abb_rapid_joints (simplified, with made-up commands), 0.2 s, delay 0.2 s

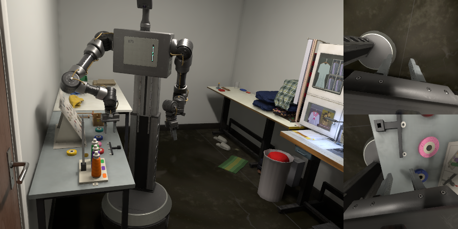R joints 55 17 -123 121 -70 -50 -20, 206 -161 73, -1 0 -100, 59 -81 0, 46. L joints -28 -2 4 127 -41 -108 -31, 197 262 95, -9 19 -98, 91 41 0, 46. Torso joints 925. Base. Camera 1741 417 750, -94 -11 -31, -15 99 9
T_ROB_R: MoveAbsJ [55.0,16.6,-122.8,121.0,-70.4,-49.8,-20.4], v10, fine, tool0;
T_ROB_R: g_MoveTo 46.2;
T_ROB_L: MoveAbsJ [-27.8,-2.3,4.4,127.2,-41.0,-107.7,-30.6], v10, fine, tool0;
T_ROB_L: g_MoveTo 45.8;
Set_torso [925.4];
Set_base [0.0,0.0,0.0];

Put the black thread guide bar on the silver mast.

T_ROB_R: MoveAbsJ [54.8,17.9,-122.7,119.6,-63.8,-52.9,-40.6], v80, fine, tool0;
